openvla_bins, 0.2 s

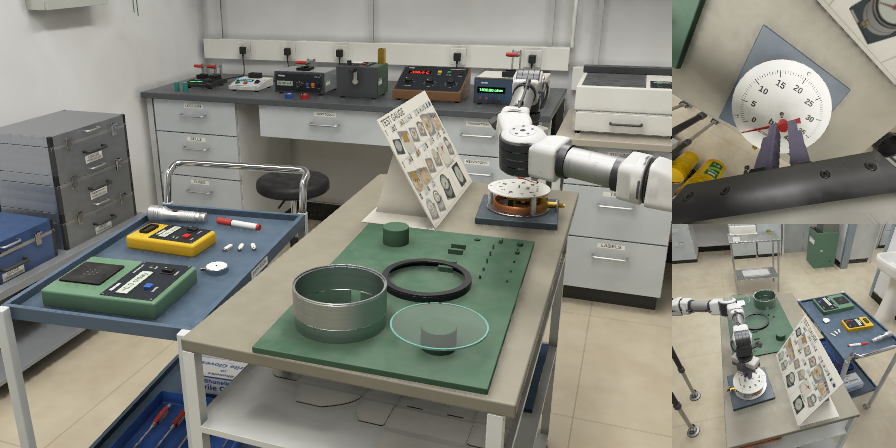R 470 -132 1828, 2 94 35, -48 -29 83, 12. Base. Camera 632, -2 -94 -35

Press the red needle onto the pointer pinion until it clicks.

128 128 128 128 128 128 1 128 128 128
